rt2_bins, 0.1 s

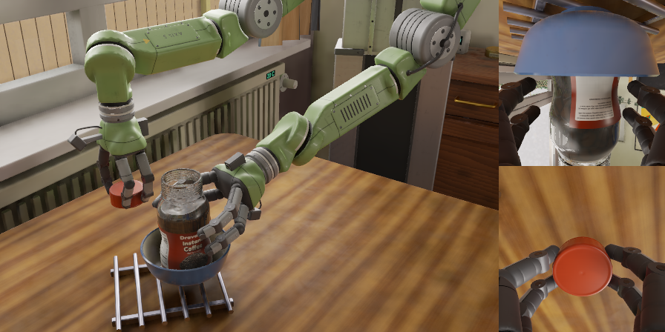R 444 -469 838, -1 1 -100, -63 -78 0, 47, tips 19 -31 145, 18 33 146, -18 32 146, -18 -32 146. L 584 -303 876, 78 -55 -30, 58 82 1, 101, tips 18 58 146, 18 -59 147, -18 -58 147, -18 59 147. Camera 1253 -43 1319, -88 -21 -44, -23 97 0

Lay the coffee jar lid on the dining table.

0 128 128 119 128 128 127 189 128 128 128 128 128 129 128 128 128 128 128 128 128 128 128 128 128 128 50 128 128 128 128 128 128 128 128 128 128 128 128
